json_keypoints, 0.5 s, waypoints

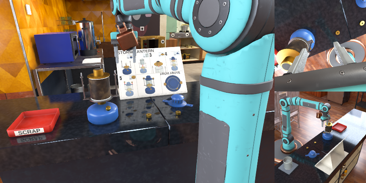R 626 -90 1066, 0 -1 -100, -55 -83 1, 65. Camera -83 282 1224, 80 -48 -36, -53 -85 -3
{"arm": {"points": [626.7, -89.6, 1185.8, 650.1, -54.8, 1065.6, 602.8, -125.9, 1066.1]}}

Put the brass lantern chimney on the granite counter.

{"arm": {"points": [652.5, 26.0, 1215.1, 667.1, 64.3, 1095.0, 636.7, -12.2, 1095.2]}}
